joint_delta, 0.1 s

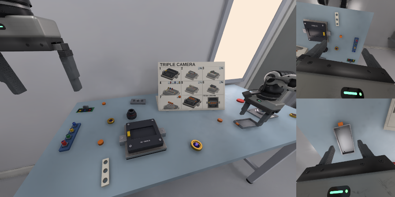R joints 111 70 -120 61 -79 84 -104, 443 -570 44, 0 0 -100, 100 4 0, 72. L joints 151 41 -117 101 135 -99 52, 357 188 296, 0 0 -100, 0 100 0, 110. Torso joints 240. Base. Camera 129 -11 387, 85 -10 -52, -12 -99 0

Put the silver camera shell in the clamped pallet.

R479501500507503477501500 B500500500
